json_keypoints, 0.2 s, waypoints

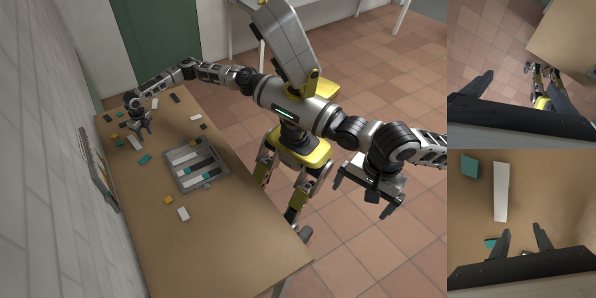R 402 -558 62, 0 1 -100, -97 -23 0, 46. L 300 349 377, 0 0 -100, 0 -100 0, 110. Base. Camera 757 368 975, -44 -48 -75, -69 72 -5
{"right": {"points": [402.0, -560.0, 182.2, 434.2, -550.9, 62.3, 370.2, -565.7, 62.1]}, "left": {"points": [300.3, 349.2, 497.3, 300.6, 284.0, 377.4, 300.4, 414.0, 377.2]}, "base": [0.0, 0.0, 0.000]}

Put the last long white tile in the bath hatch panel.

{"right": {"points": [432.0, -598.4, 177.7, 465.6, -598.1, 57.9, 399.9, -597.7, 57.5]}, "left": {"points": [301.0, 348.9, 496.5, 301.1, 283.8, 376.6, 300.9, 413.8, 376.4]}, "base": [0.1, 0.0, 0.000]}
